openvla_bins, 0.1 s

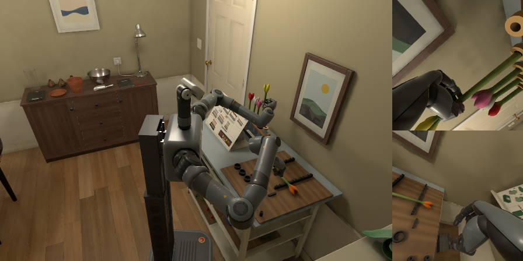R 379 217 1271, -1 82 57, 100 4 -3, 15, tips 17 25 123, 25 68 125, 6 44 75, -13 40 67. L 481 -200 1813, -32 -54 78, -95 16 -28, 8, tips 17 -34 123, 25 -58 124, 6 -58 124, -14 -42 57. Base. Camera 1186, 0 -83 -56

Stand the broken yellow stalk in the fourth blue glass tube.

128 128 128 128 128 128 38 128 128 128 128 128 128 128 128 128 128 128 128 129 129 128 128 128 128 0 128 128 128 128 128 128 128 128 128 128 128 128 128 128 128
